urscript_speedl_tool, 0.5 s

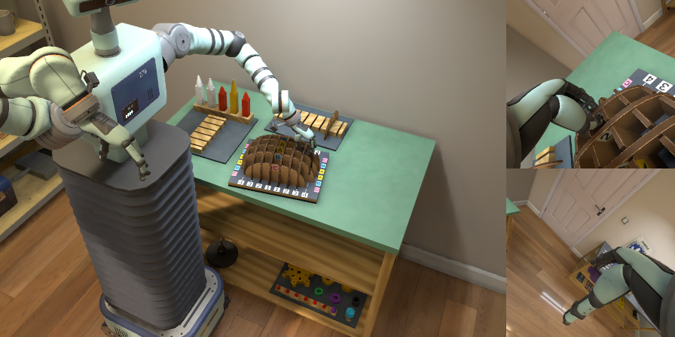R -247 589 670, 0 100 0, 89 0 -45, 81, tips 13 -10 103, 18 89 104, 3 90 105. L 177 1070 1289, 0 100 -1, -95 0 32, 11, tips 13 -29 104, 18 -52 104, 2 -53 106. Base. Camera 1190, 0 67 74, 100 0 0

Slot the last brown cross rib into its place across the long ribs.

speedl(in_tool([0.000, 0.000, 0.000, 0.00, 0.00, 0.00]), a=5) # right
rq_move(0) # right
set_thumb([0.000, 0.000, 0.000]) # right
set_index([0.000, 0.000, 0.000]) # right
set_middle([0.000, 0.000, 0.000]) # right
speedl(in_tool([-0.011, 0.001, -0.174, 0.00, 0.00, 0.10]), a=5) # left
rq_move(210) # left
set_thumb([0.000, 0.005, 0.002]) # left
set_index([0.000, 0.001, 0.002]) # left
set_middle([0.002, -0.003, -0.001]) # left
set_base([0.000, 0.000, 0.000])
